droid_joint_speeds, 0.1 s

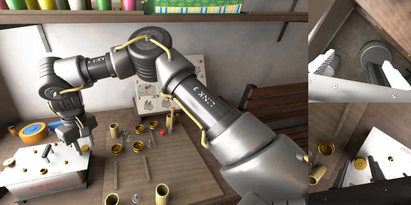R joints 115 2 -112 82 -72 27 147, 556 -45 132, 1 0 -100, -38 93 0, 38. L joints -9 135 30 126 -72 44 155, 361 396 281, 0 0 -100, 10 -99 0, 110. Torso joints 602. Base. Head -34 32. Camera 125 -50 541, 70 -48 -53, -56 -83 0

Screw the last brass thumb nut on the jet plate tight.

[0.22, -0.08, -0.42, 0.12, 0.49, 0.24, -1.77, 0.65, -0.01, 0.00, 0.00, 0.00, 0.00, -0.01, 0.00, 0.00, 0.002, 0.000, 0.000, 0.00, 0.00, 0.00]
